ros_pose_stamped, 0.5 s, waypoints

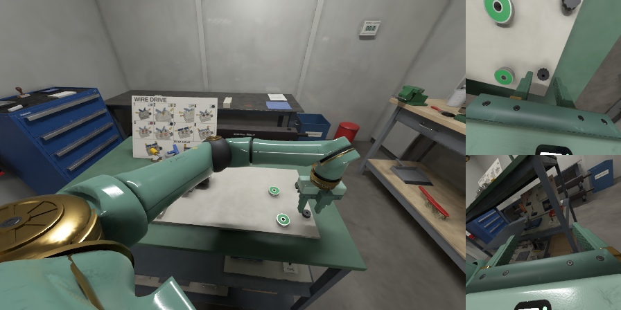R 305 -259 666, 60 79 -7, 76 -60 -26, 110. L 540 62 901, 0 0 -100, 61 -79 0, 42. Base. Head 40 36. Camera 159 56 1325, 62 52 -59, 64 -77 0
right_pose: {position: {x: 0.3048, y: -0.2589, z: 0.6661}, orientation: {x: -0.693, y: -0.235, z: -0.564, w: 0.381}}
right_gripper: {position: 0.1100}
left_pose: {position: {x: 0.5400, y: 0.0624, z: 0.9009}, orientation: {x: -0.946, y: -0.323, z: 0.001, w: 0.000}}
left_gripper: {position: 0.0424}
base: {forward: 0.0000, left: 0.0000, turn_left: 0.000}
head: {pan: 0.699, tilt: 0.629}

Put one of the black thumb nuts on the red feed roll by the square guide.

right_pose: {position: {x: 0.3044, y: -0.2581, z: 0.6664}, orientation: {x: -0.693, y: -0.235, z: -0.565, w: 0.381}}
left_pose: {position: {x: 0.5401, y: 0.0631, z: 0.8838}, orientation: {x: -0.947, y: -0.321, z: -0.002, w: -0.001}}
base: {forward: 0.0001, left: -0.0001, turn_left: 0.000}
head: {pan: 0.697, tilt: 0.629}
